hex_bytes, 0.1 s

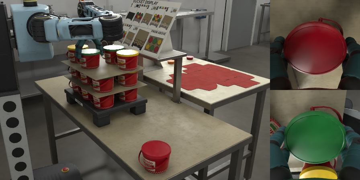R -233 358 1404, 0 100 0, -85 -1 -53, 105, tips 19 -60 132, 19 61 132, -19 61 132, -19 -61 132. L -184 609 1785, 0 100 0, -83 0 -56, 112, tips 18 66 131, 19 -67 131, -19 -67 131, -19 67 131. Base. Camera 675, 0 37 93, 100 1 0

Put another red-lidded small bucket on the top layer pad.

8028038088008008007FB80C6F97F37ED9938267ED9938207ED66682080080080080080080052F7FA73B81F80093081880092D8178006D3817800800800
